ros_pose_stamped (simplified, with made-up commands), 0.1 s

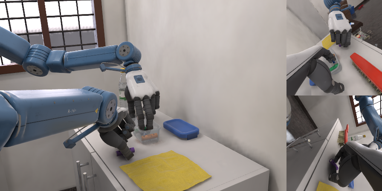R 563 -347 3, 49 -8 -87, 21 98 3, 5, tips 24 47 154, 25 85 157, 9 61 105, -14 57 94, -30 56 85. L 684 -224 38, 0 3 -100, 18 98 2, 104, tips 21 -4 176, 34 -129 178, 9 -129 178, -14 -57 94, -30 -56 85. Camera 197 -1049 417, 51 82 -27, 84 -54 -6
right_pose: {position: {x: 0.5626, y: -0.3473, z: 0.0031}, orientation: {x: 0.109, y: 0.960, z: -0.011, w: 0.259}}
right_gripper: {position: 0.0046}
right_thumb: {thumb_x: 0.0240, thumb_y: 0.0471, thumb_z: 0.1543}
right_index: {index_x: 0.0252, index_y: 0.0846, index_z: 0.1566}
right_middle: {middle_x: 0.0088, middle_y: 0.0613, middle_z: 0.1047}
right_ring: {ring_x: -0.0138, ring_y: 0.0569, ring_z: 0.0936}
right_little: {little_x: -0.0299, little_y: 0.0556, little_z: 0.0846}
left_pose: {position: {x: 0.6837, y: -0.2240, z: 0.0381}, orientation: {x: -0.092, y: -0.996, z: -0.013, w: 0.002}}
left_gripper: {position: 0.1036}
left_thumb: {thumb_x: 0.0214, thumb_y: -0.0040, thumb_z: 0.1764}
left_index: {index_x: 0.0337, index_y: -0.1286, index_z: 0.1783}
left_middle: {middle_x: 0.0086, middle_y: -0.1293, middle_z: 0.1779}
left_ring: {ring_x: -0.0142, ring_y: -0.0572, ring_z: 0.0937}
left_little: {little_x: -0.0304, little_y: -0.0558, little_z: 0.0847}

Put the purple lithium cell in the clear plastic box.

right_pose: {position: {x: 0.5627, y: -0.3476, z: 0.0025}, orientation: {x: 0.109, y: 0.960, z: -0.011, w: 0.259}}
right_gripper: {position: 0.0000}
right_thumb: {thumb_x: 0.0250, thumb_y: 0.0501, thumb_z: 0.1543}
right_index: {index_x: 0.0262, index_y: 0.0796, index_z: 0.1566}
right_middle: {middle_x: 0.0087, middle_y: 0.0616, middle_z: 0.1050}
right_ring: {ring_x: -0.0147, ring_y: 0.0570, ring_z: 0.0939}
right_little: {little_x: -0.0302, little_y: 0.0556, little_z: 0.0841}
left_pose: {position: {x: 0.6832, y: -0.2237, z: 0.0297}, orientation: {x: -0.092, y: -0.996, z: -0.012, w: 0.000}}
left_gripper: {position: 0.1038}
left_thumb: {thumb_x: 0.0217, thumb_y: -0.0040, thumb_z: 0.1772}
left_index: {index_x: 0.0337, index_y: -0.1288, index_z: 0.1783}
left_middle: {middle_x: 0.0086, middle_y: -0.1295, middle_z: 0.1779}
left_ring: {ring_x: -0.0143, ring_y: -0.0573, ring_z: 0.0938}
left_little: {little_x: -0.0299, little_y: -0.0555, little_z: 0.0853}
